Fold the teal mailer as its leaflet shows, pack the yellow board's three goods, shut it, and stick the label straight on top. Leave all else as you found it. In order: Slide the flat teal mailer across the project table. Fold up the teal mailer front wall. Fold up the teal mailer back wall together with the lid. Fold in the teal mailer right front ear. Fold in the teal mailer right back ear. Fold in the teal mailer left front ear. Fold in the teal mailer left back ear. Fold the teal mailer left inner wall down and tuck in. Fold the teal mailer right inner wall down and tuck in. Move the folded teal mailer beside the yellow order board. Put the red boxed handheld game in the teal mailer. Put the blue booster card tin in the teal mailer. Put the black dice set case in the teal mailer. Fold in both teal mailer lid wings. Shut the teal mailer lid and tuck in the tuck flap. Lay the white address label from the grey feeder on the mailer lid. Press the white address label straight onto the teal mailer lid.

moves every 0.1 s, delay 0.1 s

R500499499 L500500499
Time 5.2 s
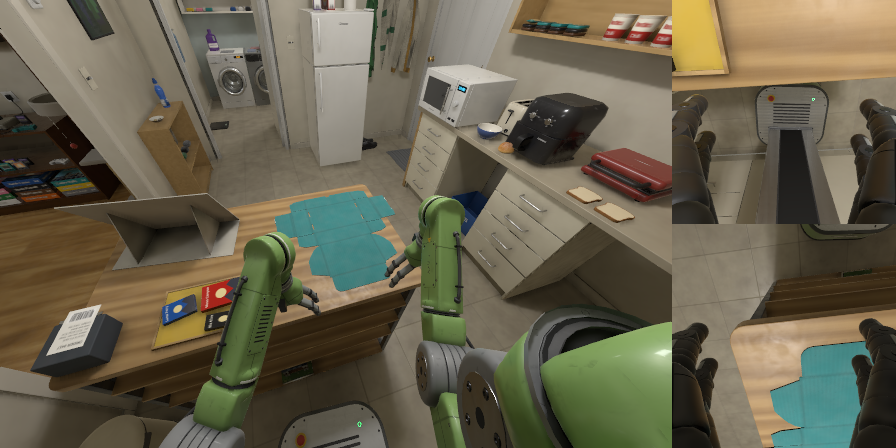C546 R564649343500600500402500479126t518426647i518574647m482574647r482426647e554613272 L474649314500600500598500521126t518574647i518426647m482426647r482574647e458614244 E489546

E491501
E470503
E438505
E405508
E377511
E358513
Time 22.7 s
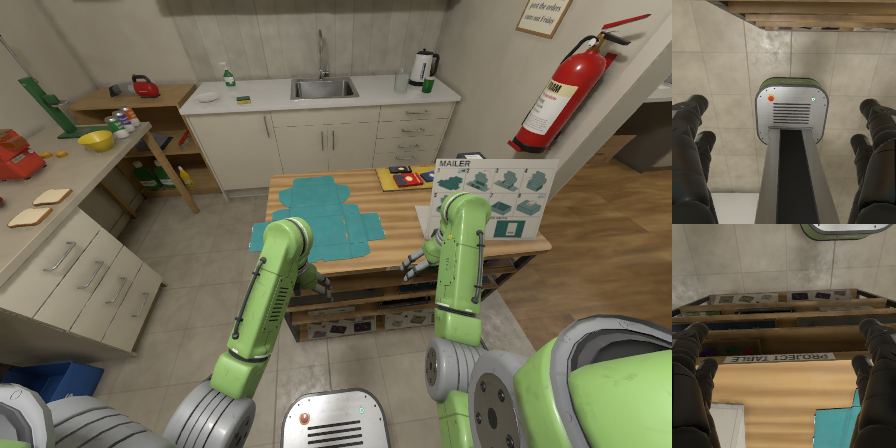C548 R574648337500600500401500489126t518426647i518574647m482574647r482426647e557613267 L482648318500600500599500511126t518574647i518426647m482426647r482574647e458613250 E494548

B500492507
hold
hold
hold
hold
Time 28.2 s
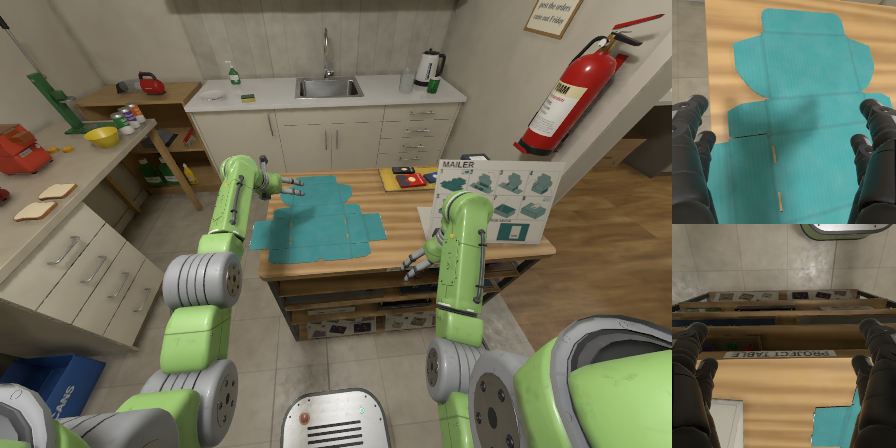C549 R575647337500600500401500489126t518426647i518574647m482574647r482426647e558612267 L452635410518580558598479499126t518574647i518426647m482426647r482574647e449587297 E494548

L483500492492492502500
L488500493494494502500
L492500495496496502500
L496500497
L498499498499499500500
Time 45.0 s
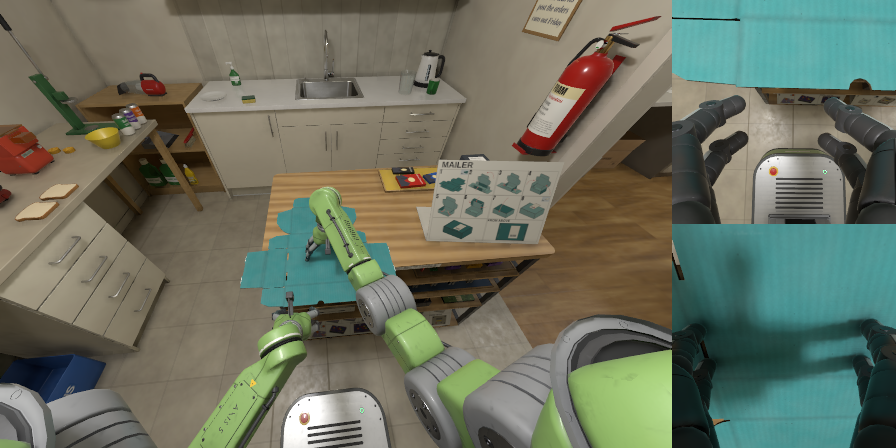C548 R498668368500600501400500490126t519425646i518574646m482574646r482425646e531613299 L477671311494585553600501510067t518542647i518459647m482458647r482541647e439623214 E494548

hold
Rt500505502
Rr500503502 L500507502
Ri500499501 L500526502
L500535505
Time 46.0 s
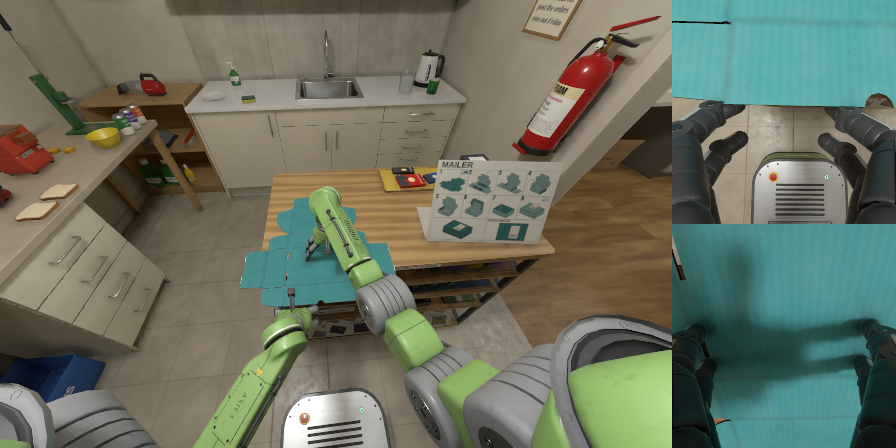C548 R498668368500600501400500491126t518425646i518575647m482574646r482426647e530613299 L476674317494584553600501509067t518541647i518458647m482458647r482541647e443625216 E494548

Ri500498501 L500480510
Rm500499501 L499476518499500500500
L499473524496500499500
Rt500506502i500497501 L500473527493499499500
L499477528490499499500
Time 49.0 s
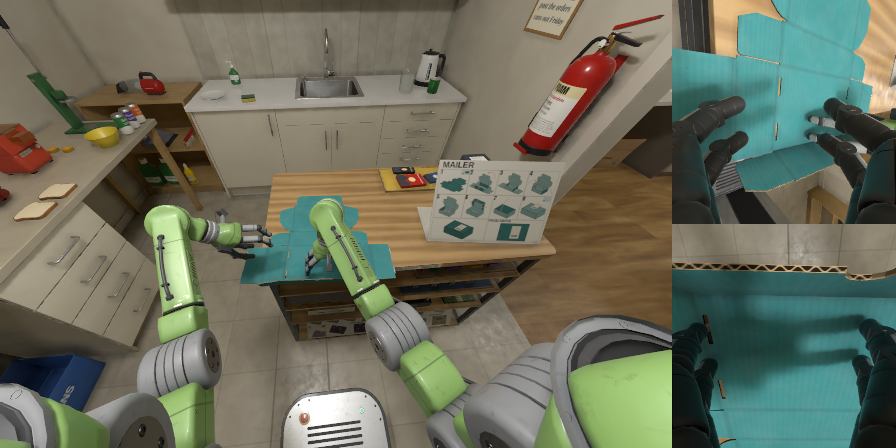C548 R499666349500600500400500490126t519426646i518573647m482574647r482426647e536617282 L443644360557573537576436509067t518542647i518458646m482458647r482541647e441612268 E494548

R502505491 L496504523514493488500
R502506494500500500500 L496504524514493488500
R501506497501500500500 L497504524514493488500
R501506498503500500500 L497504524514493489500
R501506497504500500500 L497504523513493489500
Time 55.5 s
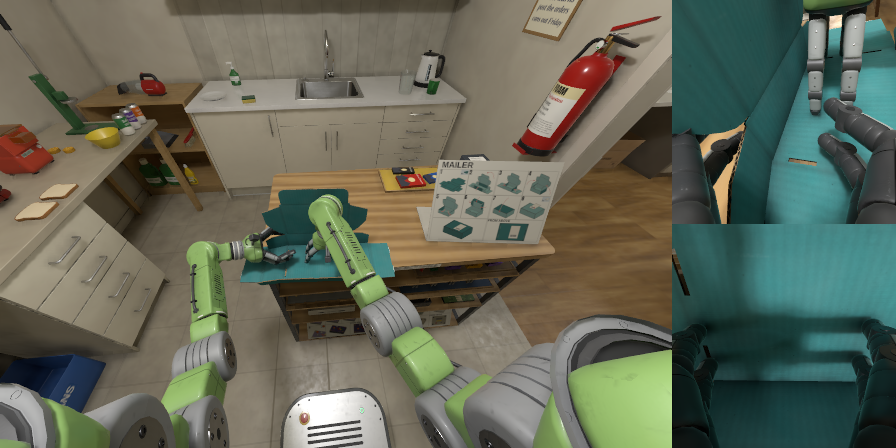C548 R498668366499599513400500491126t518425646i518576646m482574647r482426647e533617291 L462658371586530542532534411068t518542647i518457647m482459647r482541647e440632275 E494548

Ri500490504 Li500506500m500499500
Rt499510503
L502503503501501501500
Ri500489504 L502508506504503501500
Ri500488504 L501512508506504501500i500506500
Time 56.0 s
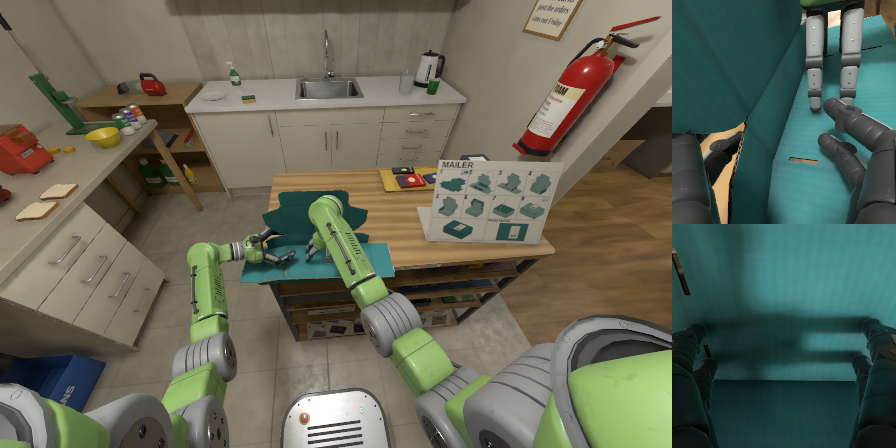C548 R498668366499599513400500491126t518425646i518576646m482574647r482426647e533617290 L462659371586529542530537412067t518542647i518459647m482459647r482541647e440632276 E494548

Rt499510504 L501513506
Ri500487504 L500512503502501500500
L501515500
R501509499t499511504i500487504 L501518501i500504500
R501494500 Li500503500r500502500
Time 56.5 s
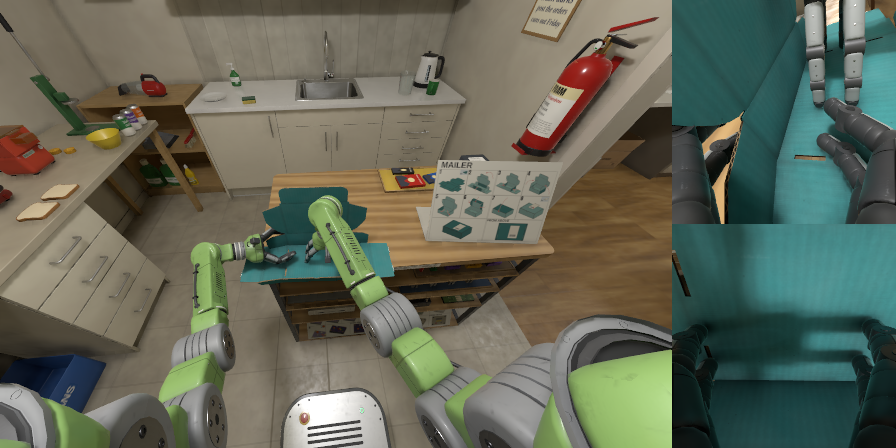C548 R498668366499599514400501491126t517426647i518575646m482574647r482426647e533617292 L462661374587527540528539412066t518542647i518460647m482459647r482540646e438631280 E494548

R504479501500498500500t501507502i500491503m500497501r500503501
R514475502501494500500t501511502i500479504m500476505r500524505
R524480502502489499500t501519503i500467504m500461506r500539506 L501517500503500502500i500503499r500503501
R530485502501488498500t501494497i500507497m500503498r500498498
R530485502501488497500t501491495i500515494m500513495r500487495 Lr500504501
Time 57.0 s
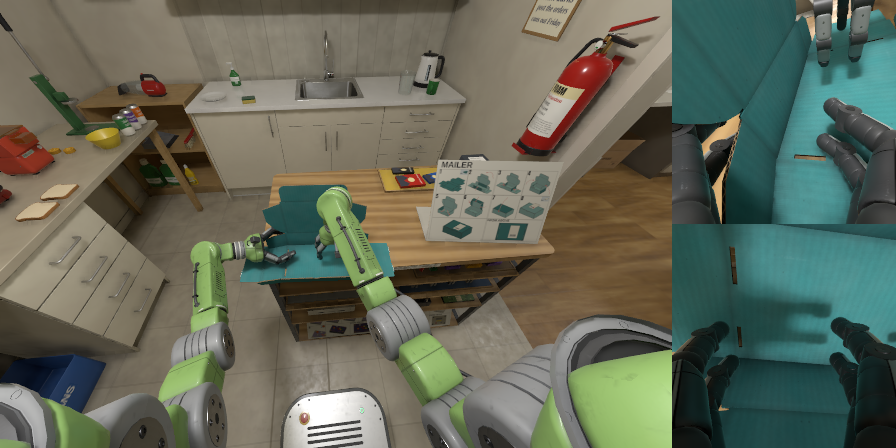C548 R507657365499599516402502478085t518445651i518547653m482549652r482452652e537616289 L462661373587528540528537412067t518542647i518459646m482459647r482539646e438631280 E494548

R529486502501487497500t500492497i500511497m500509497r500491497 Li500503500
R529487499501487497500t500496498i500510497m500509497r500492497 Lr500505501
R529489495501486496500t500502499i500502498m500501498r500499498
R529492490501484496500t500510500i500495500m500495500r500505500 Lr500506502
R528494485501482495500t500505500i500502499m500502499r500499500e512510483 Le502504497
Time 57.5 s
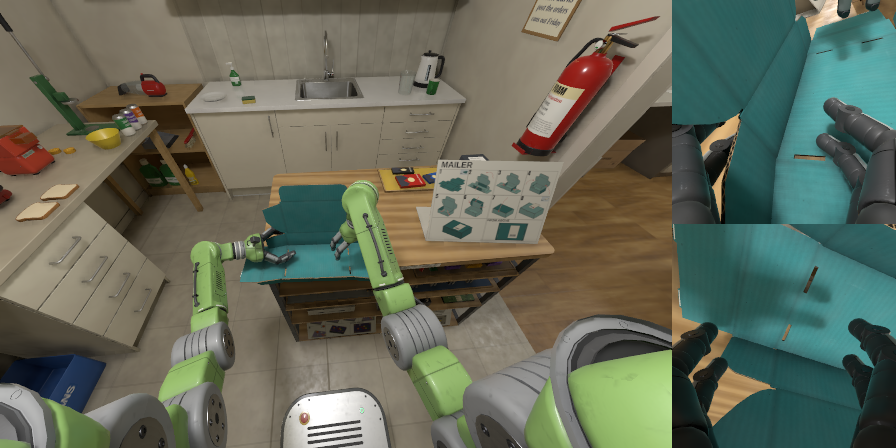C548 R522650362499598519412508454108t518438647i518562647m482562647r482438647e543617283 L462661373587528539528537412067t518542647i518459646m482459647r482540646e437631280 E494548

R528496482501482494500t500503499i500499499m500499499r500503499 Li500503500
R528497482501482494500t500500499i500498499m500498499r500502499 Lr500507501
R528496482501482495500i500497499m500497499
R529496481501482495500t500502500i500496500m500496500r500503500 Lr500508501
R527497481501482494500t500503500i500495500m500495500r500505500
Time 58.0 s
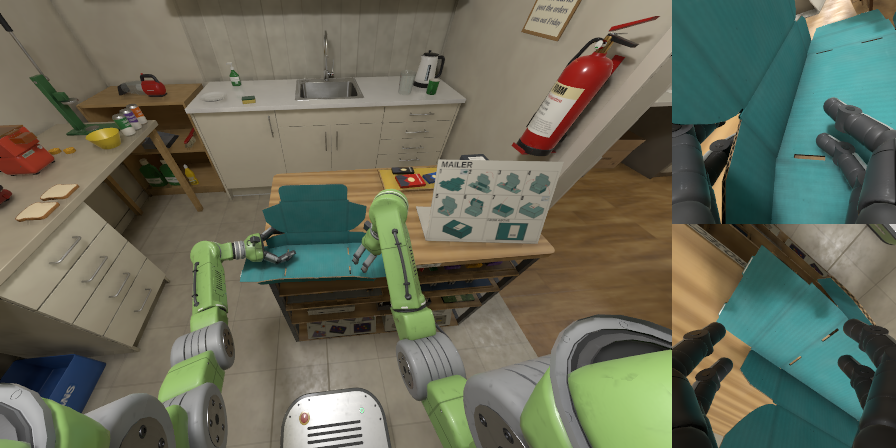C548 R538646351501597523433518428101t518442646i518559647m482559647r482442646e549622271 L462661373587528539528538412067t518542647i518458647m482459647r482540647e437630280 E494548

R522501480500485495500i500495500m500495500 Lr500509501
R515505480500489497500t500502500i500495500m500495500r500506500e506504475
R506511482500494498500t500502500i500495500m500495500e504504474
R499518486t500503500i500495500m500495500r500505500e502508479 Lr500510501e502504496
R496526493t500503500i500495500m500495500r500504500e501514486 Le502503496
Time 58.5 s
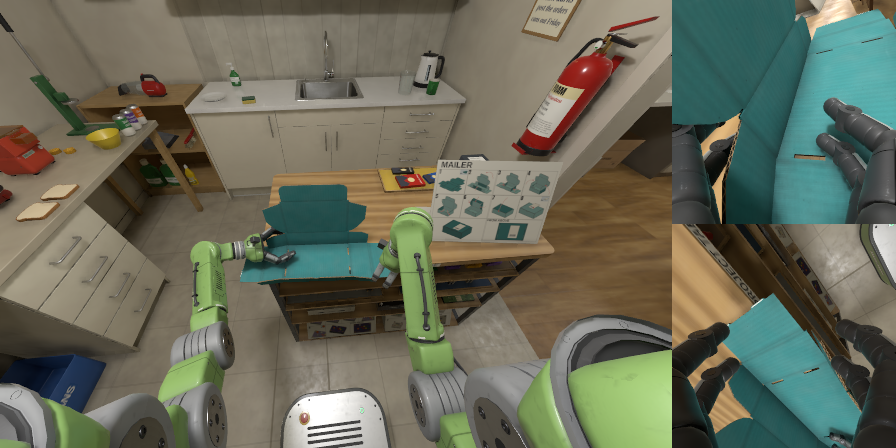C548 R545649341502597525447522418089t518446646i518551647m482552647r482449646e552625259 L462661374587528540528538412067t518542647i518458647m482459647r482540647e437630280 E494548

R496527499t500504500
R498518502t500504500 Lr500511501
Rt500501500i500497500m500497500r500503500
Rt500509500i500484499m500484499r500515499 Lr500512501
Rt500502500i500501500m500499500r500499500
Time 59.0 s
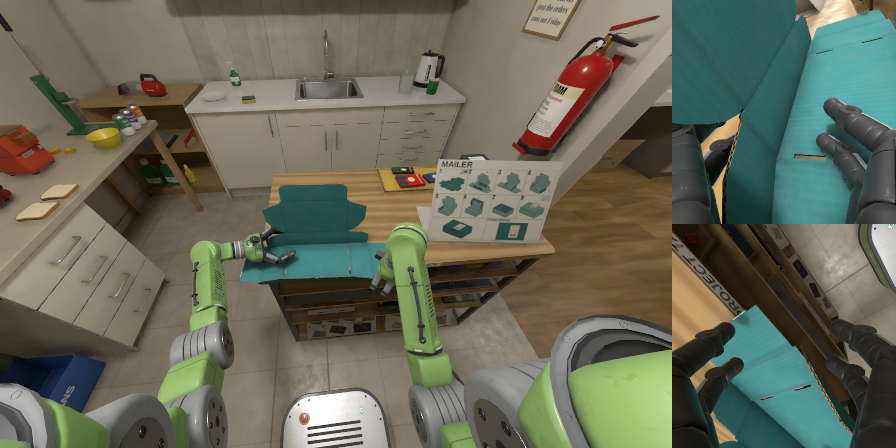C548 R544656339502597525447522418076t518452646i518544646m482544646r482456646e553629256 L462661373587528540528538412067t518542647i518459647m482459647r482540647e437630280 E494548

Ri500504500m500504500r500496500 Li500502500
L501517500r500513501
R498502504r500497500
R498503506 Lr500513500
R498503506 Lr500514500
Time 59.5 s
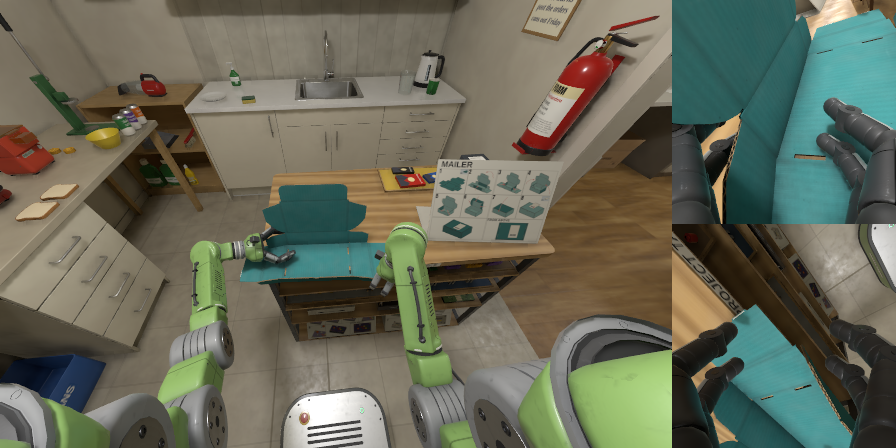C548 R544657340502597524447522418079t518452646i518548646m482548646r482452646e552629257 L462661373587528540528538412067t518542647i518459647m482459647r482540647e437630280 E494548

hold
hold
R498512508t500502500i500499500m500499500r500501500 Lr500514500
R497521513t500506500i500493500m500493500r500507500
R496518516t500518499i500475498m500475498r500525498 Lr500515500
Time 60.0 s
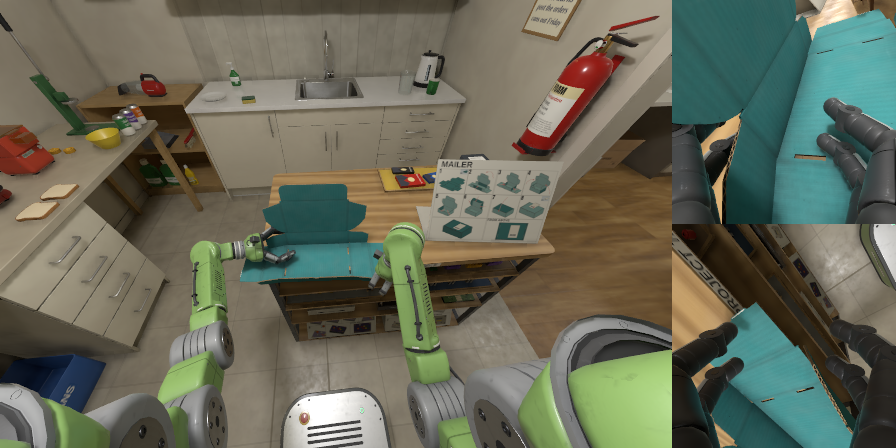C548 R543661342502597524447522418075t518455646i518546646m482546646r482454646e552631258 L462661374587528540528538412067t518542647i518459647m482459647r482540646e437630280 E494548

R496509517t500504500i500496500m500496500r500504500
R494502521t500504500i500495500m500495500r500505500 Lr500515500
R492498524499502502500t500498501i500505501m500505501r500495501
R490497524498506506500 Lr500516500
R488498520497510509500i500499500m500500501r500501500
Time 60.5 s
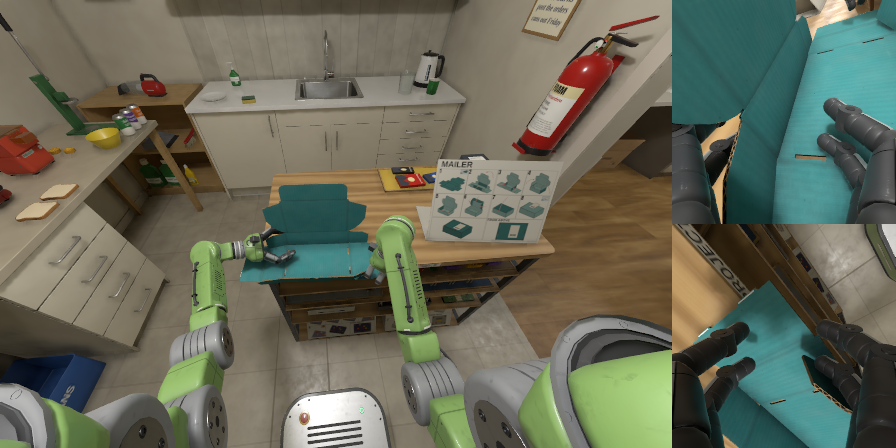C548 R540662352499597523444518420058t518463647i518537647m482538647r482463647e551629268 L462661374587528540528538412067t518542647i518459647m482459647r482541646e437630280 E494548

R486501515496513509500t500501500i500499500m500498500r500501500
R486503510496516509500t500503500i500498500m500497500r500502500
R485503507496517508500t500507499i500491499m500491498r500509499
R484504505495517507500t500514497i500480496m500480496r500520496 Li500501500
R481503504495518506500t500523494i500468490m500469490r500532490 Lr500517501
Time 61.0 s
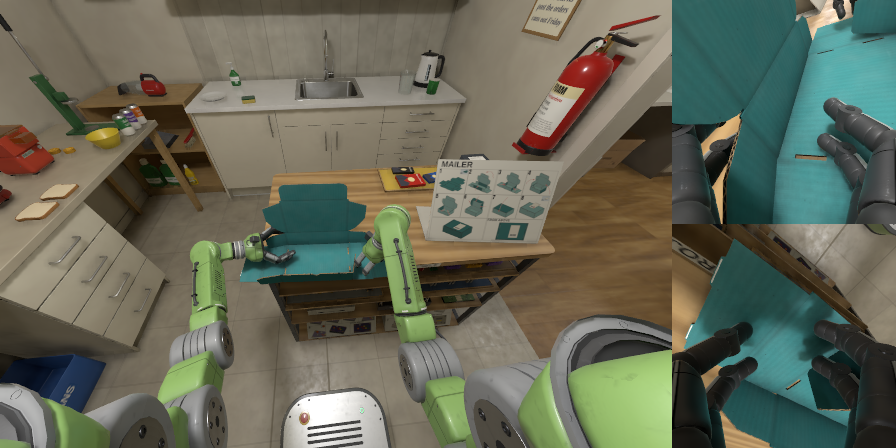C548 R532663356490598517422503438041t518470646i518527646m482528645r482472646e550626274 L462661374587528540528538412067t518542647i518459647m482459647r482541646e437630280 E494548

R479503503495518504500t500498501i500504501m500504501r500496501
R478502502495518503500m500517504
R478500502495518502500t500492503i500514505m500519506r500486505 Lr500517500
R479500503494518502500t500497500i500507501m500511502r500494501
R481499502494518502500t500501500m500500501r500499500
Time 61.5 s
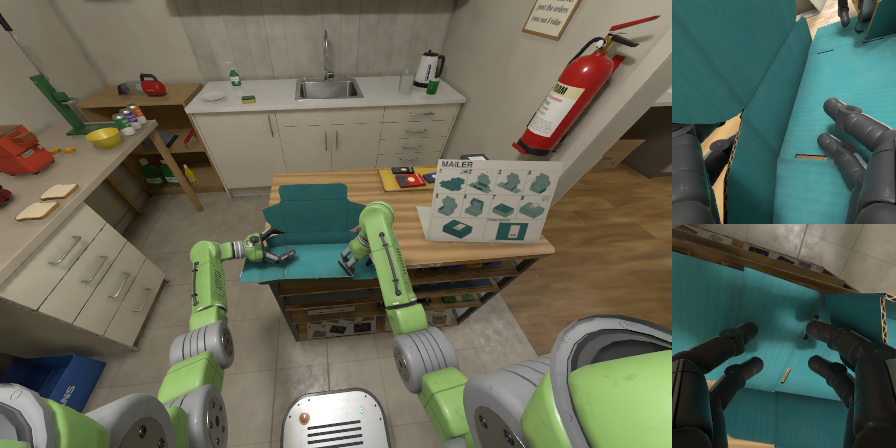C548 R522663356489599511406494467040t518471646i518527646m482533647r482472646e546622278 L462660374587528540528538412067t518542647i518458647m482459647r482541647e437629280 E494548

R482500498495519502500m500497499
R483501494496518502500
R484502488497513501500i500502501m500497499
R485501486498508501500 Lr500517499
R490502491
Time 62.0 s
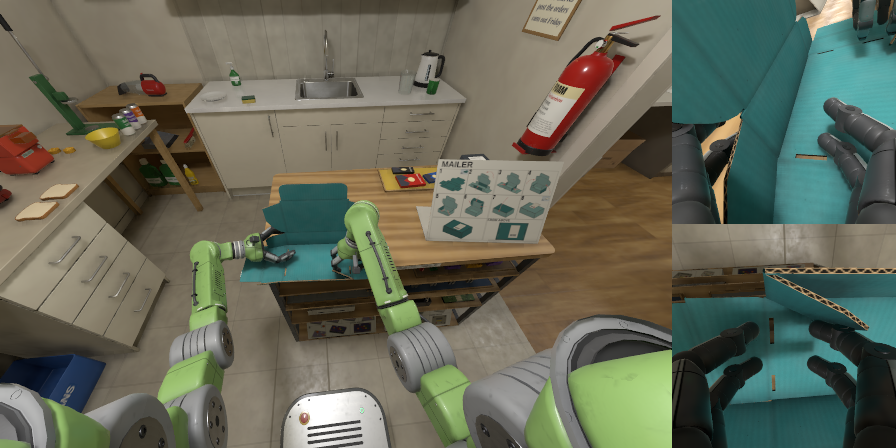C548 R513662350490599508401490494042t518471647i518530647m482529646r482471646e545619276 L462660373587528540528538412067t518542647i518458647m482459647r482541647e437629280 E494548

R496502498
R499501502500500500500 Lr500518499
Ri500499500
hold
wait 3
R499502501
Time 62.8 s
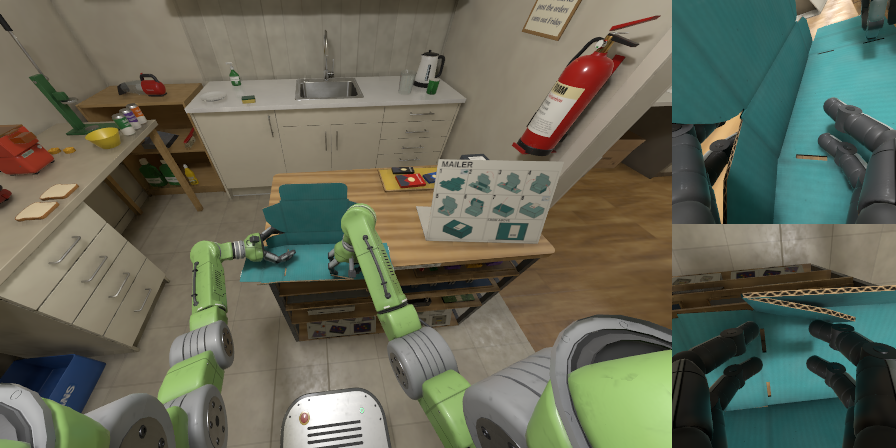C548 R512662349489599508401490495042t518471647i518530647m482529646r482471646e545619275 L462660374587528540528538412068t518542647i518458647m482459647r482542646e437629280 E494548

Ri500499499
hold
Li500502499
hold
R501499504
R504490516501500502500 Lr500518500
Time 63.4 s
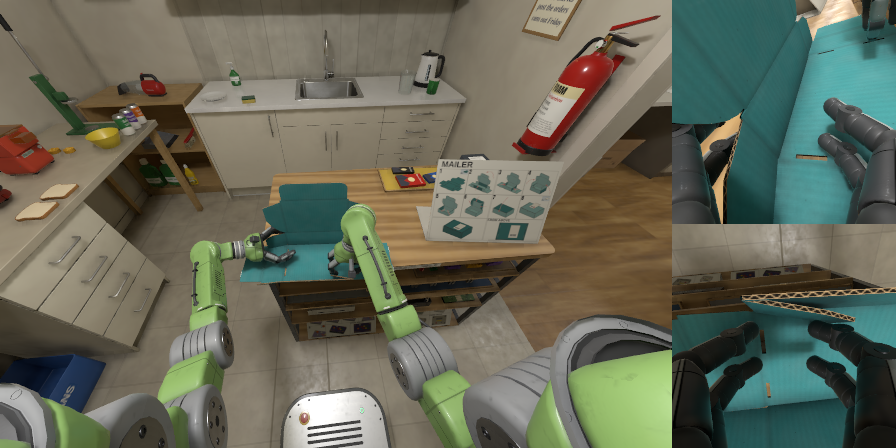C548 R512662349489599508401490495041t518471647i518529646m482529646r482471646e545619275 L462660374587528540528538412067t518542647i518458646m482459647r482541646e437629280 E494548

R509480528503501504500
R520476530506502505500 Li500502500
R530479526508502505500
R540490520508504506500e515509498 Le502504496
R545501516507507507500 Li500502501
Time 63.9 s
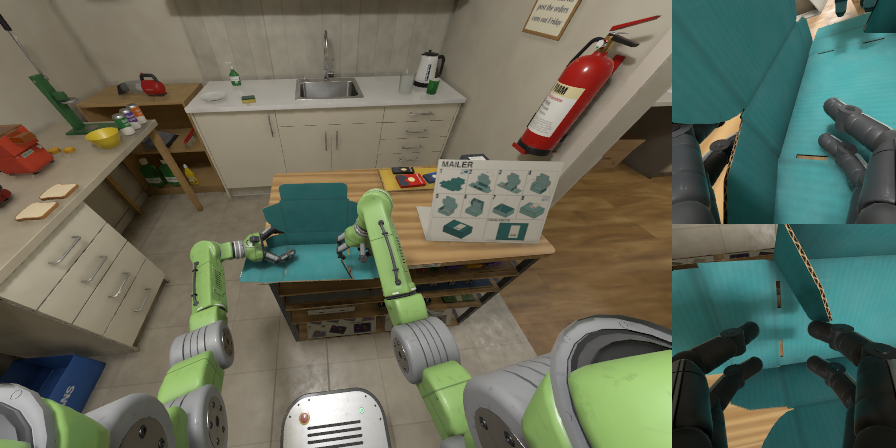C548 R522652361482597518402482496041t518472647i518529646m482529646r482471646e549618279 L462660374587528540528538412068t518542647i518458646m482459647r482542647e437629280 E494548

R546509517506509507500
R544514522505510507500
R539518528504512508500
R533519532503513508500
R522516538502513507500
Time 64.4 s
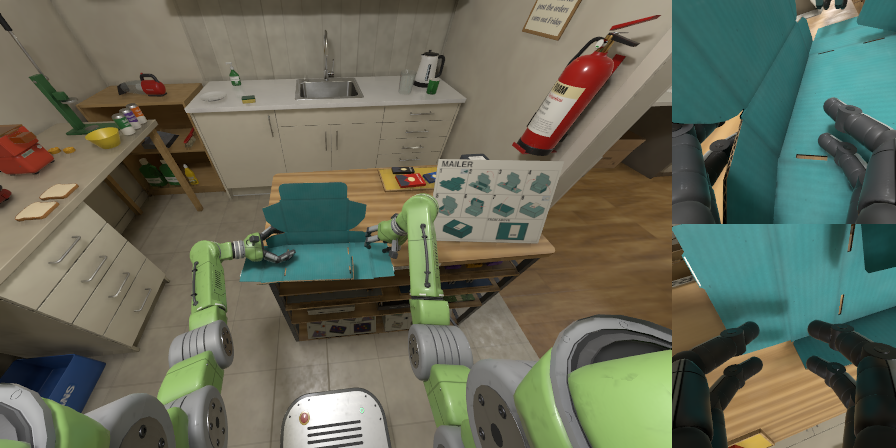C548 R545657372472591530406468511041t518472647i518529646m482529646r482471646e556622282 L462660374587528540528538412068t518542647i518458647m482459647r482542647e437629280 E494548

R509513542501513505500 Li500503500
R495509539501510503500
R485506530501506501500
R478504516
R476503502
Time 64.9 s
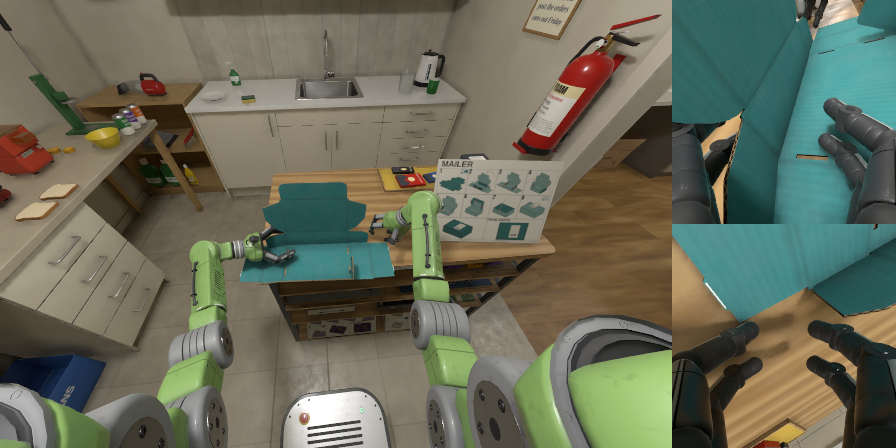C548 R545662390471589536412461526041t518472647i518529646m482529646r482471646e556620292 L461660373587528540528538412068t518542647i518458647m482459647r482542647e437629280 E494548

R479502489
R485502480 Lr500517500
R490502474500498499500 Li500503499
R491502472499494498500i500501501
R487501474499489497500
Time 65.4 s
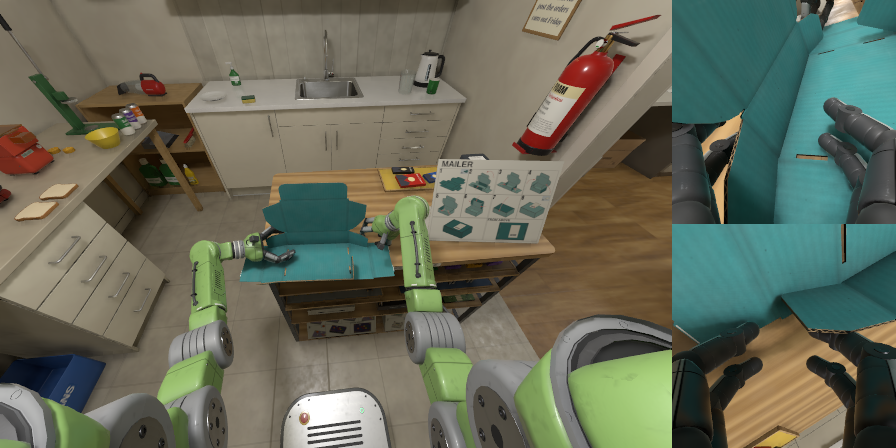C548 R538662380472589537411461524041t518472647i518529646m482529646r482471646e554624282 L461660374587528540528538412066t518542647i518459646m482459647r482542647e437629280 E494548

R483501477499486496500 Li500501500
R479501479500485496500
R476501480500485496500
R474501484501488497500 Li500501500r500517499
R472501489501491498500
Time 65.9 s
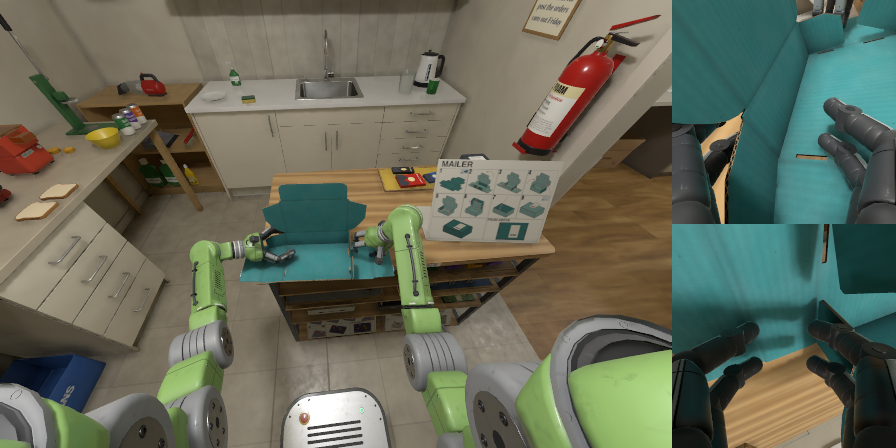C548 R528662367470590530405468501041t518472647i518529647m482529646r482471646e551625274 L462660374587528540528538412067t518542647i518459646m482459647r482542647e437629280 E494548

R470502497500495499500
R470502505
R473502512
R478502517m500502501
R484501518
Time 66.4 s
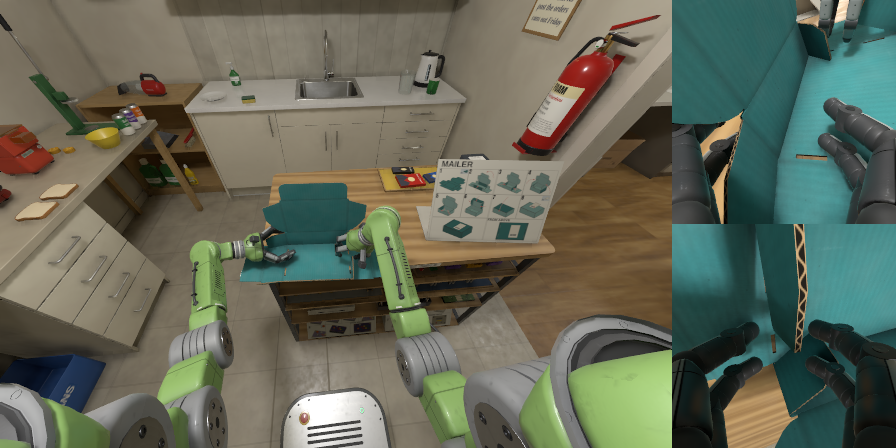C548 R514662367469591529405469495041t518472647i518529647m482528646r482471646e548624278 L462660374587528540528538412067t518542647i518459646m482459647r482542646e437629280 E494548

R490501516
R495501510 Li500501501
R498499503 Lr500517500
R503489492500500499500
R507478483500500496500
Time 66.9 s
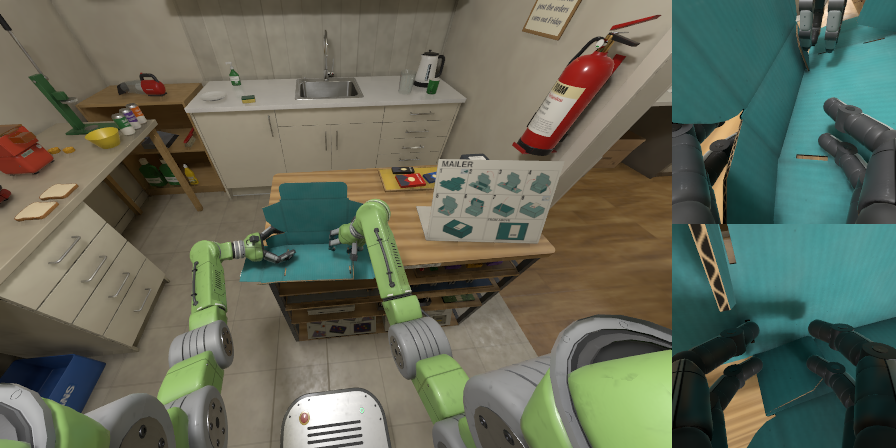C548 R510661371469591529405469496041t518472647i518529647m482529647r482471646e546623280 L462660374587528540528538412068t518542647i518457647m482459647r482542646e437629280 E494548

R510473481499500491500
R511475485497499487500 Li500503500
R510482491492499485500
R508490495488499486500m500499499
R507494498485499487500 Li500503499
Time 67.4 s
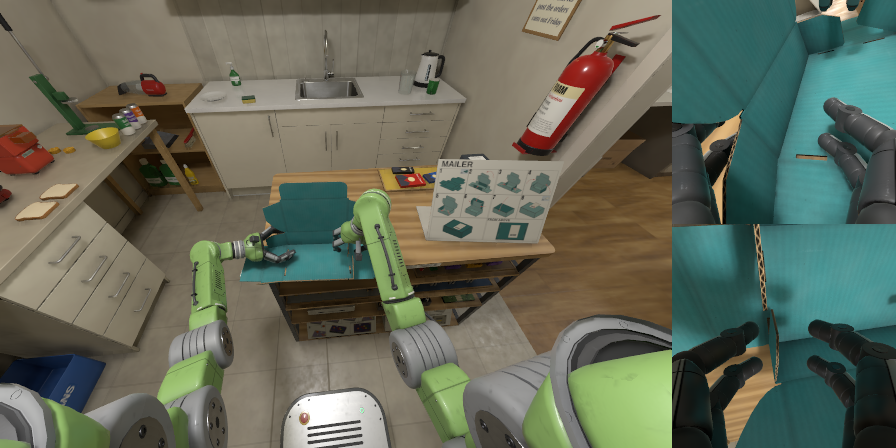C548 R516649363487596523401487496042t518472647i518529647m482530647r482471646e544615281 L462660374587528540528538412068t518542647i518457647m482459647r482542647e437629280 E494548

R506496499485498488500 L501518498503500502500i500503499
R504497500490499492500
hold
Li500503500
hold
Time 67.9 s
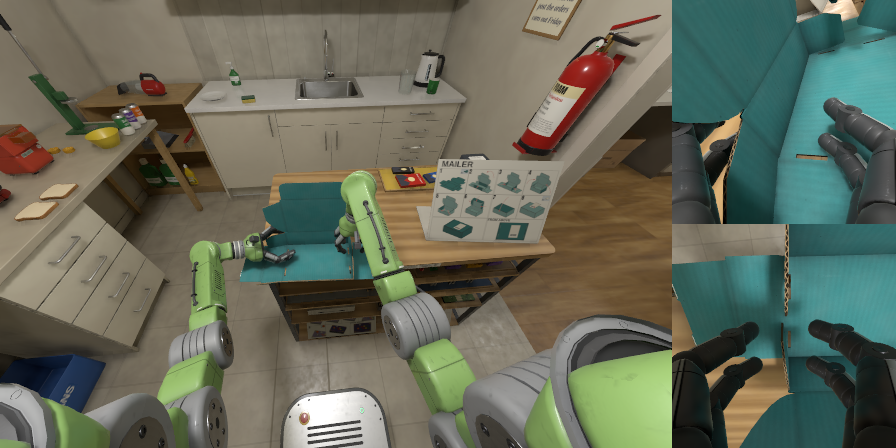C548 R519647361500600507400500495042t518472647i518529647m482529646r482471646e541608287 L462660373587528540529538412068t518542647i518458646m482459647r482542647e437629280 E494548

R499503502t500502500i500497499m500498500r500502500
R499512501t500503499i500494498m500496499r500504499
R499521500t500502500i500497500m500499500r500502500
R499523500
R498519501t500504499i500495499m500495499r500505499
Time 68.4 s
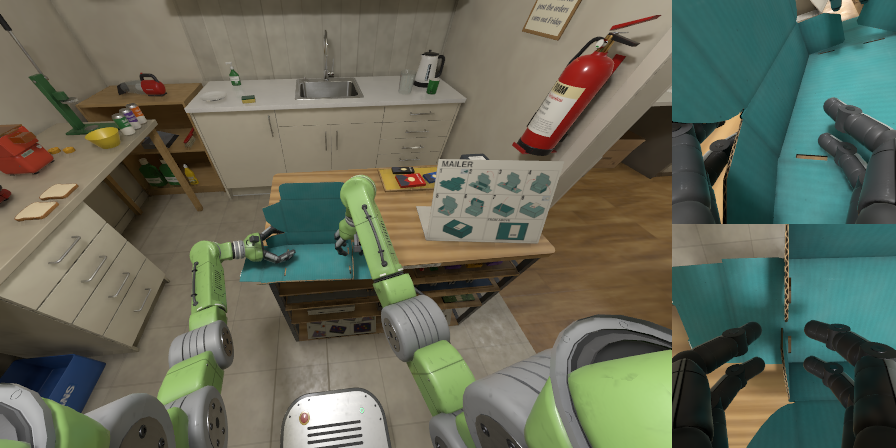C548 R519653360500600507400500495035t518474646i518525646m482526646r482473646e542612286 L462660374587528540529538412068t518542647i518458646m482459647r482542647e437629280 E494548

R497514502t500501500i500498500m500499500r500501500
R497510502t500504501i500496501m500497501r500504501
R497506502t500503501i500497501m500497501r500503501
R498504502t500504500i500495500r500504500
Rt500504500m500495500r500505500
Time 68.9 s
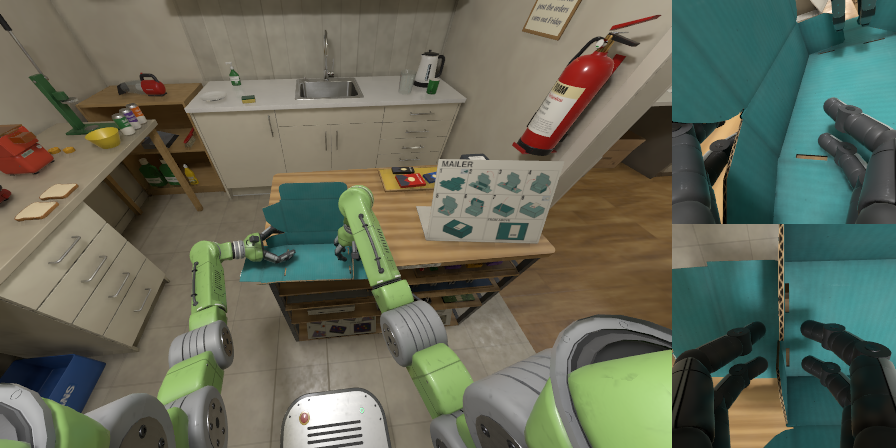C548 R518658360500600507400500495026t518478647i518521647m482523647r482478647e541614286 L462660374587528540529538412068t518542647i518458646m482459647r482542647e437629280 E494548

R499502502t500503499i500496499m500497499r500503499
Rt500506498i500492497m500492498r500508498
Rt500504500i500496500m500496500r500504500
Rt500503501i500497501m500497501r500503501
Rt500502501i500498501m500498501r500502501
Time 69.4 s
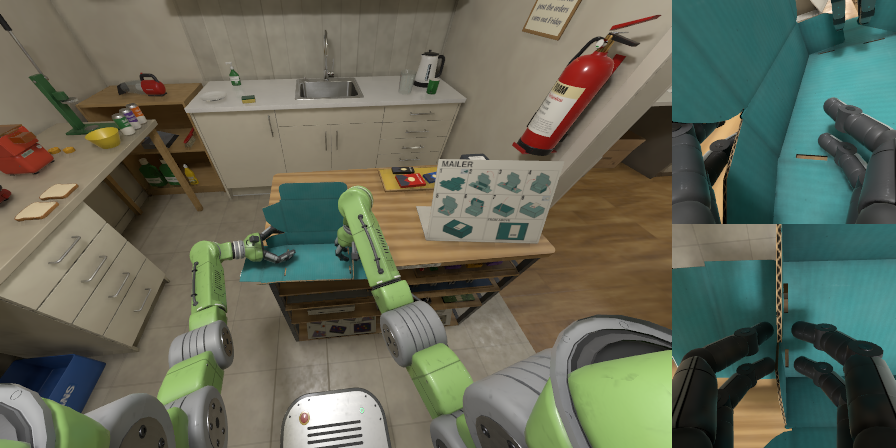C548 R517658360500600507400500495013t518485646i518514646m482516646r482485646e541614286 L462660374587528540529538412068t518542647i518458646m482459647r482542647e437629280 E494548

Rt500504500i500496500m500496500r500504500
Rt500505500i500496500m500495500r500505500
Rt500505500i500496500m500496500r500505500
Rt500504500i500496500m500496500r500505500
Rt500505500i500496500m500495500r500505500
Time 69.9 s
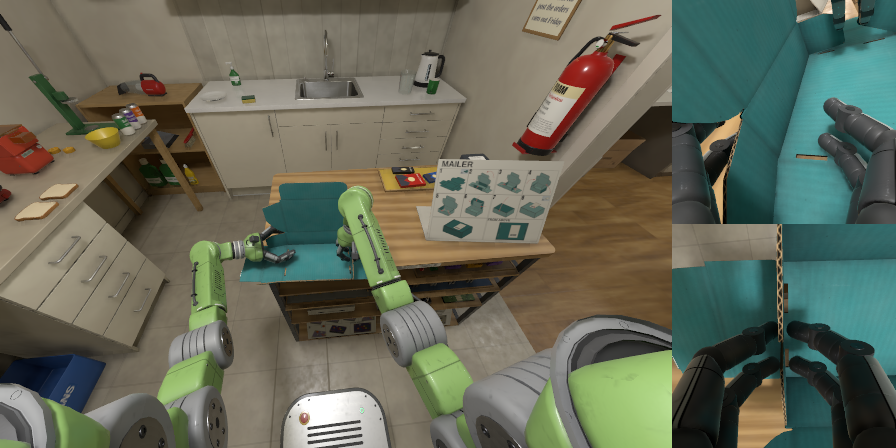C548 R517658360500600507400500495002t518491647i518509646m482511646r482490647e541614286 L462660374587528540529538412068t518542647i518458646m482459647r482542647e437629280 E494548

Rt500499500i500498500r500505500
Rt500499500i500501500m500495500r500501500
Rt500504498i500495498m500496498r500505498
Rt500509496i500490495m500491495r500510495
Rt500511496i500486494m500487493r500514493
R499501502t500509496i500486494r500514493
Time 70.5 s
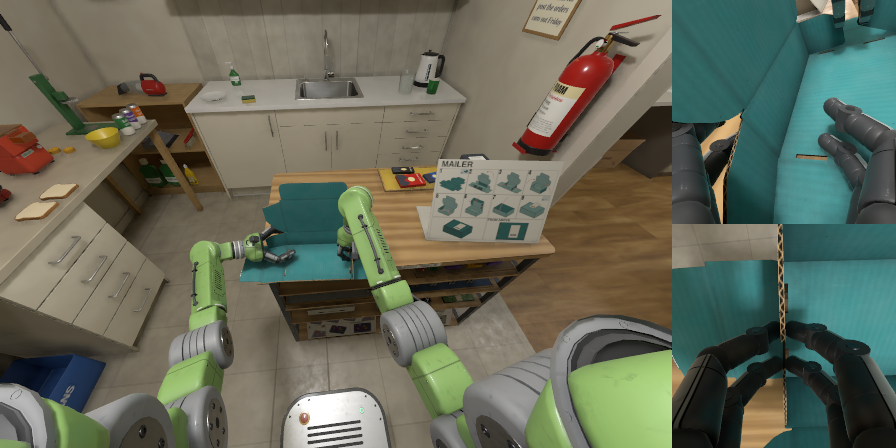C548 R517658360500600507400500495000t518493646i518508646m482507646r482493646e541614286 L462660373587528540529538412067t518542647i518458646m482459647r482542647e437629280 E494548

hold
Rr500513494
hold
R499502502
R498506502e500506501 Le502504496
R497511502
R497515502 Li500503501
R497519502m500489495r500512495
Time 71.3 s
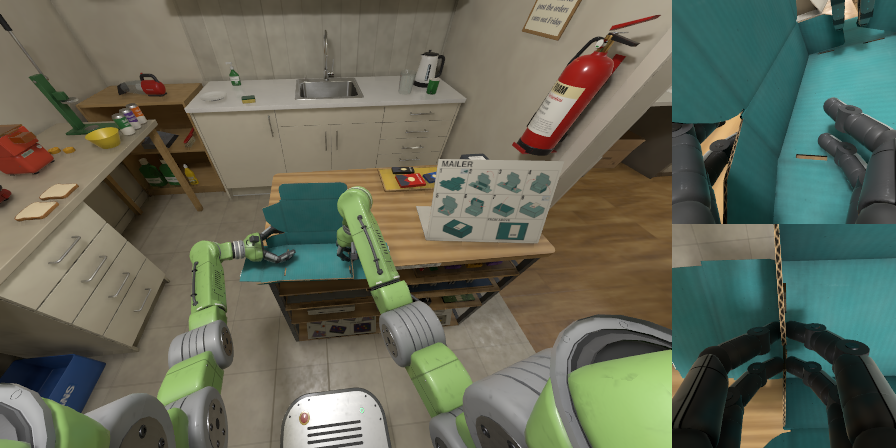C548 R517659361500600508400500495000t518494646i518507646m482507646r482493646e541616286 L462660374587527540528538412067t518542647i518459647m482459647r482541647e437629280 E494548

R497522502
R497521502 Li500499500
R497522501 Li500498499r500518499
R497523500
R496523500
